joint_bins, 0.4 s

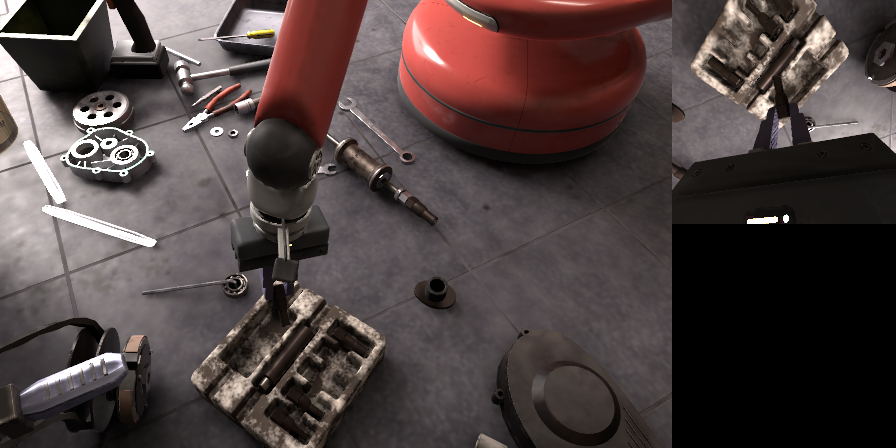R joints -18 76 17 60 -27 37 -41, 668 307 128, 15 7 -99, 98 -13 14, 17. Torso joints 68. Camera 763 661 728, -28 -55 -79, -89 46 0

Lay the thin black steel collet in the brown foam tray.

116 151 151 84 107 151 39 1 128
